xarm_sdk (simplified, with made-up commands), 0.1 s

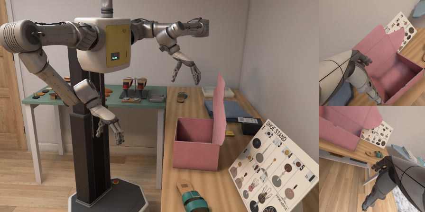R 327 -362 169, 0 0 -100, 100 0 0, 104, tips 9 -10 133, 25 112 135, 7 113 135, -11 113 131. L 520 0 375, 0 0 -100, -98 -21 0, 104, tips 9 10 133, 25 -112 135, 6 -113 135, -11 -113 131. Base. Camera 1014 -1222 693, -43 84 -33, 88 47 2
right.set_servo_cartesian([326.9, -361.8, 169.3, -179.9, -0.1, 90.0])
right.set_gripper_position(850)
right.move_thumb(8.8, -10.0, 133.1)
right.move_index(24.9, 112.2, 134.9)
right.move_middle(6.5, 112.7, 135.3)
right.move_ring(-11.4, 113.1, 131.4)
left.set_servo_cartesian([519.7, -0.3, 375.1, 179.9, 0.0, -78.0])
left.set_gripper_position(850)
left.move_thumb(8.8, 9.9, 133.1)
left.move_index(24.9, -112.5, 134.8)
left.move_middle(6.5, -112.6, 135.3)
left.move_ring(-11.4, -113.2, 131.3)
base.move(0.0, 0.0, 0.0)

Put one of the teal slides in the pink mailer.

right.set_servo_cartesian([326.9, -361.8, 169.4, -179.9, -0.2, 90.0])
left.set_servo_cartesian([517.4, -1.7, 373.3, 179.3, -0.5, -77.8])
base.move(0.0, 0.1, 0.0)
